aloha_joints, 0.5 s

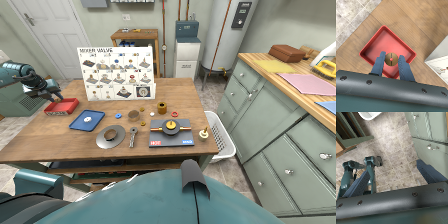R joints 28 103 -7 114 -70 104 -158, 311 -438 256, 0 0 -100, 0 -100 0, 110. L joints 99 77 -112 61 -94 57 30, 482 689 80, 31 28 -91, 67 -74 0, 31. Torso joints 340. Base. Head 10 46. Camera 109 14 470, 69 12 -72, 17 -99 0
[1.729, 1.336, -1.960, 1.066, -1.639, 0.999, 0.530, 0.28, 0.485, 1.796, -0.125, 1.989, -1.229, 1.817, -2.749, 1.00, 0.340, 0.000, 0.000, 0.000, 0.169, 0.798]

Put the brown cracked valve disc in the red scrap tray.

[1.710, 1.299, -1.960, 0.995, -1.641, 1.005, 0.592, 0.00, 0.485, 1.796, -0.125, 1.989, -1.229, 1.817, -2.749, 1.00, 0.340, 0.000, 0.000, 0.000, 0.169, 0.798]
